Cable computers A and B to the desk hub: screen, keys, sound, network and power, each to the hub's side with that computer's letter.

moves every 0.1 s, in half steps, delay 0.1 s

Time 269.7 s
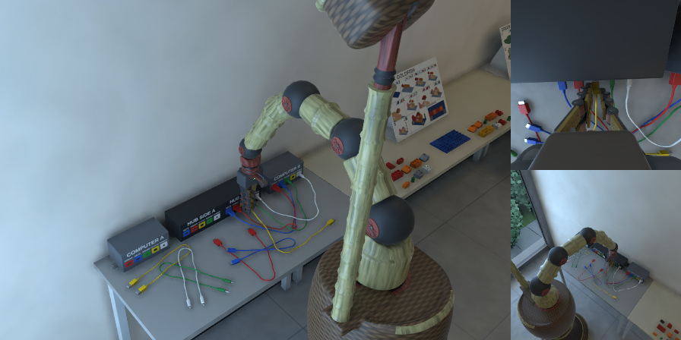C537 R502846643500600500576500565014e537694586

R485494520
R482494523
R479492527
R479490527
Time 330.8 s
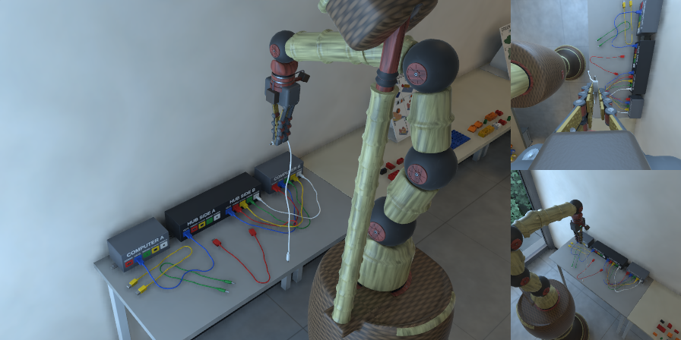C537 R523719577499600499432500573010e592624502

R550530535503486497500
R549534533501484497500
R549538533501484497500
R543540529502488499500
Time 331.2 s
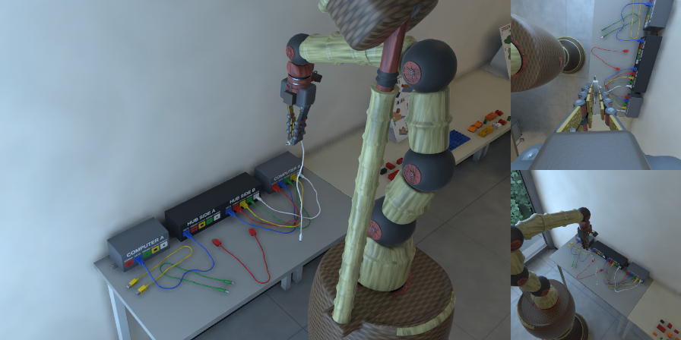C537 R534725585500600499424500565010e591625503

R511546495502500499500
R476548460502516499500
R452550440502528499500
R448548442501536502500
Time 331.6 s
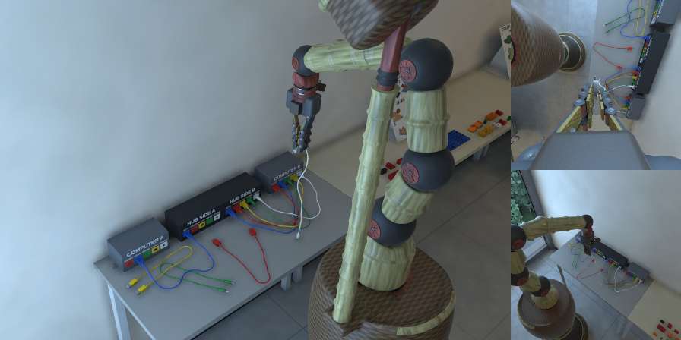C537 R537735585501600500424500565010e590625504

R449548453499540503500
R452548460499540503500
R448552466499540503500
R444558468499540503500
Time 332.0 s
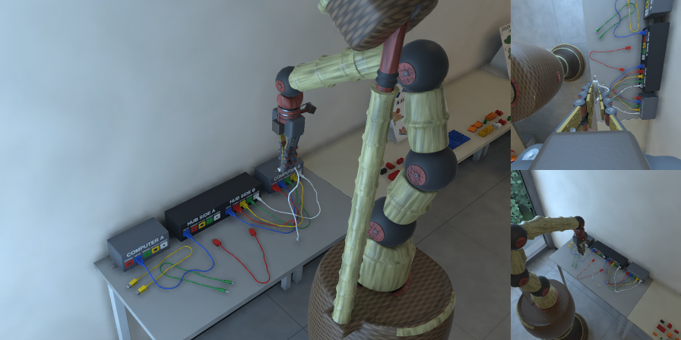C537 R526745575501600501443500582010e587626506

R436566469499540503500
R428572470499538503500
R423576475500536504500
R422578477500534504500
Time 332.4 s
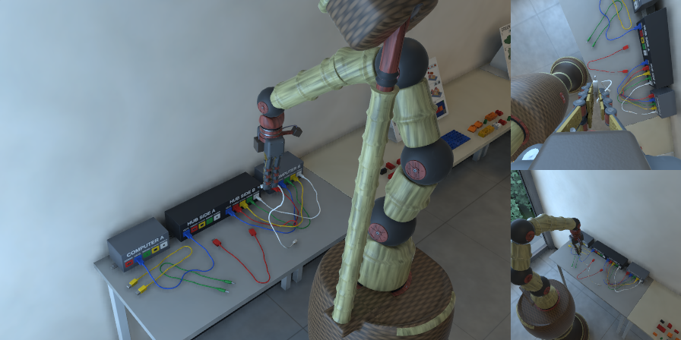C537 R513758569501600500467500594010e578629514

R422578482500530504500
R420576487499526503500
R417576490499524503500
R416578493499522503500
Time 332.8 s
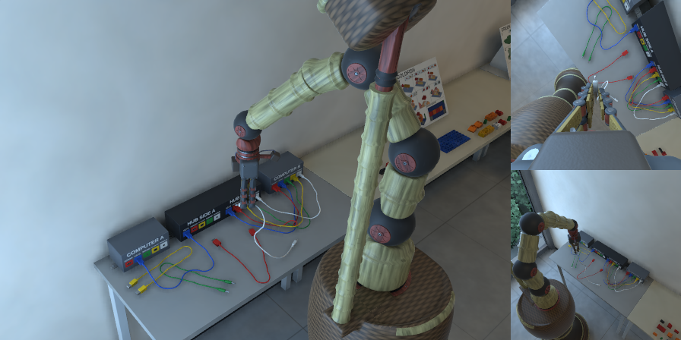C537 R499773566501600500485500599010e562634522

R418578497500520504500
R419578500502520504500
R420576502502522504500
R419578505501524502500
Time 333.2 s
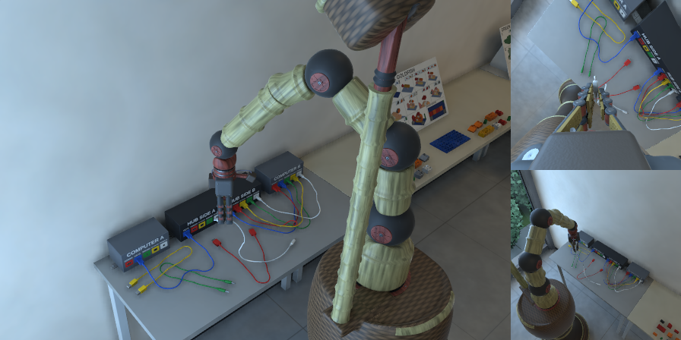C537 R480791565501600500502500600010e543644529

R419578509499528503500
R420578516499530503500
R423578518500534504500
R425578522502538504500
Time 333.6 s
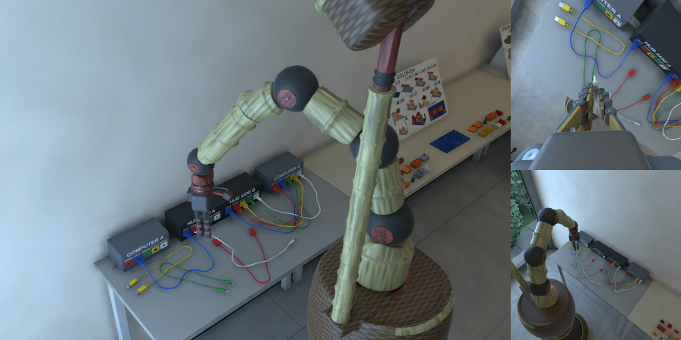C537 R464807566501600499520500598010e526658535

R432572525502540504500
R437568530501540502500
R444562531501540502500
R451560532501540502500
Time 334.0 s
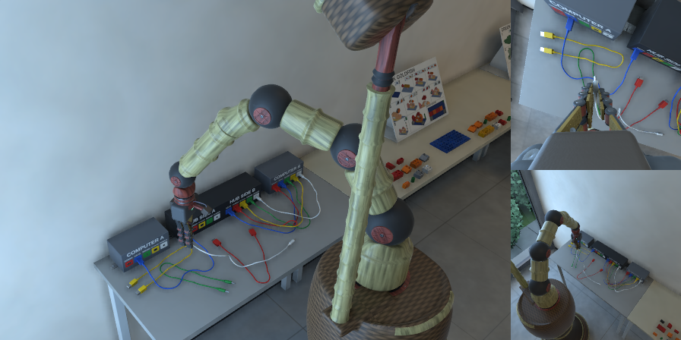C537 R450822571501600500545500589010e513674540

R456554534502540504500
R461552537502540504500
R463554536502536504500
R466556537501528502500
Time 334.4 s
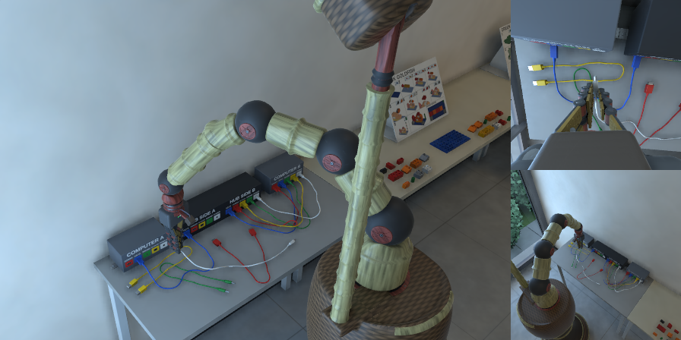C537 R440834577501600500567500574010e505688545

R473550529501516502500
R482538523
R492516512
hold
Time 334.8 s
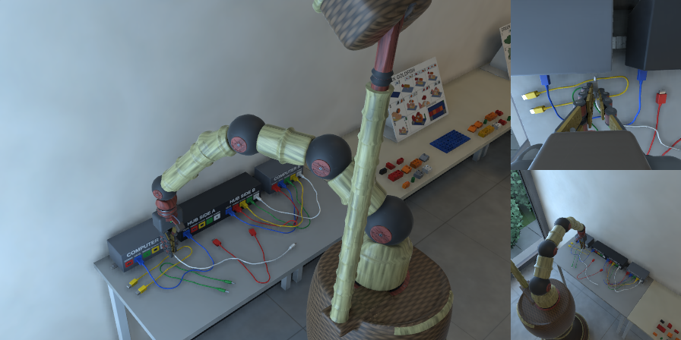C537 R434845583501600500576500564010e500700549

R502494499
hold
R502498499
hold
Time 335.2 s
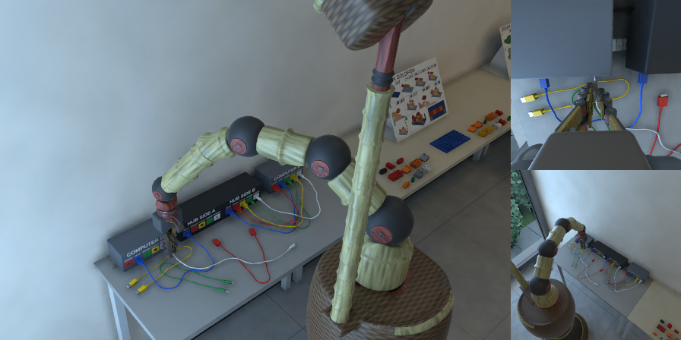C537 R434846584500600500576500564010e500701549

hold
R501496502
R498496505
R493496510
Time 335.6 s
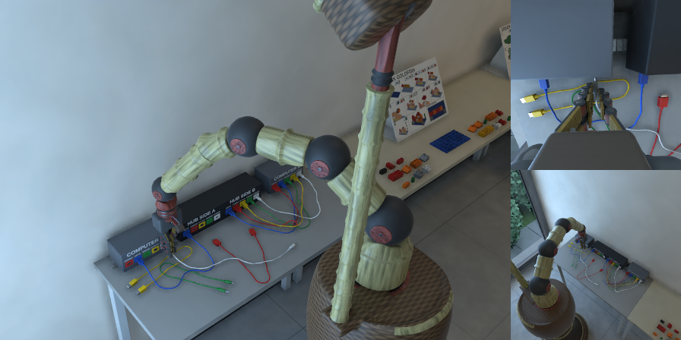C537 R433846584500600500576500565010e500701549

R492496512
R493496514
R489494516
R484492522
